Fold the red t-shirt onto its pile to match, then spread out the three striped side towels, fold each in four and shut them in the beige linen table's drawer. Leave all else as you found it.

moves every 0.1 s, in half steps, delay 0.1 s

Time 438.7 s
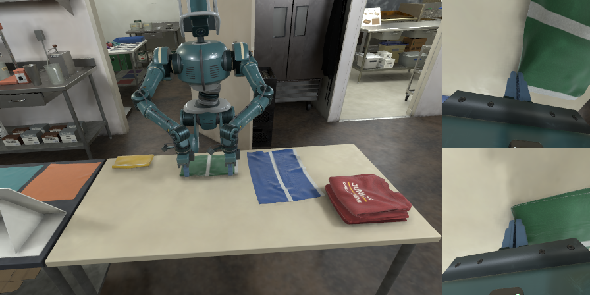C532 R453681474500600500498500600002e402607527 L503680472500600500498500600007e546610532

R500500496 L498500498
R498498496498500500532 L498498496500500500518
R499490492 L499490494
R499482492500500500524 L501480492500500500514
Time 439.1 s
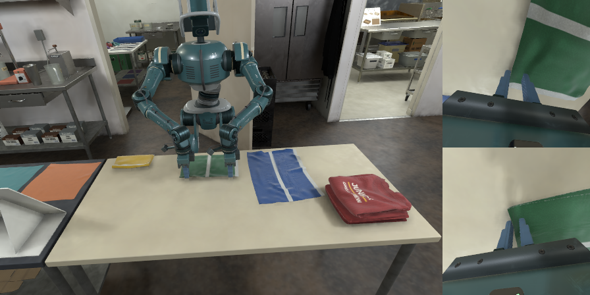C532 R453680473500600499497501600028e403607526 L503679472500600500497500600034e545610532

R501464494e499474492 L501464494
R500450498500500500508e489468493 L500450496500500500503
R500450500 L500450500
R500462500 L500462500
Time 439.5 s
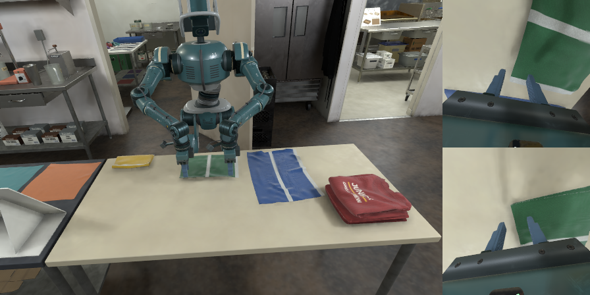C532 R453672472500600499497501600045e401601525 L503671471500600500497500600045e547606531

R500480500 L500480500
hold
R500500500
hold
R502500502500502500500
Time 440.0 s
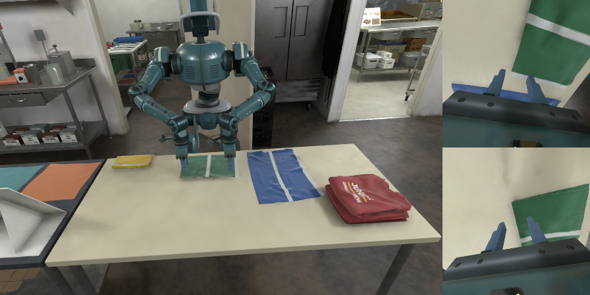C532 R453669472500600500497500600045e400600525 L503667471500600500497500600045e547605531

R503498510500508500500 L496498498500506502500
R504496521500514498503 L494496495500516502503e496490496
R508494533498524496500 L491494493502524504500
R511494544499532494500 L489492491502530504500
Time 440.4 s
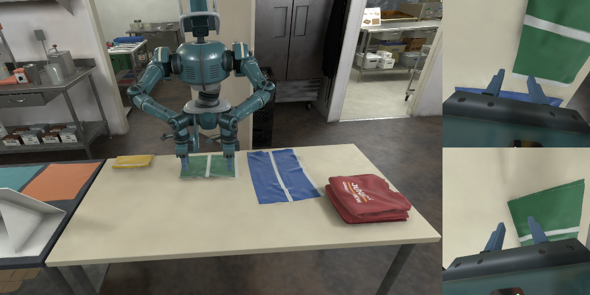C532 R454668477502600499511501599048e397601526 L502666470498600501510499599048e546603530

R513494546501534494500 L487494492502534504500
R515496544500534496503 L487494494502536504503
R517496542500534496500 L484496496501536506500
R515498542500536496500 L484496496501534506500
